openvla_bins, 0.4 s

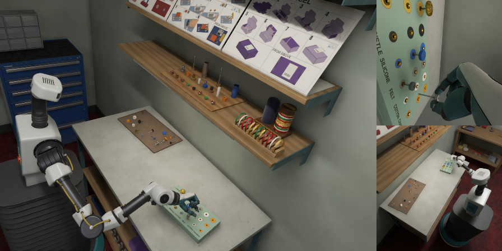R 35 419 1330, 60 79 13, 46 -47 76, 3, tips 15 34 124, 16 60 125, 7 44 70, -10 40 62, -22 39 56. Base. Camera 1189, 13 -81 -57

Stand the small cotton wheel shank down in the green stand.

128 127 129 128 128 128 0 128 128 128 128 128 128 128 128 128 128 128 128 128 128 128 127 126 124
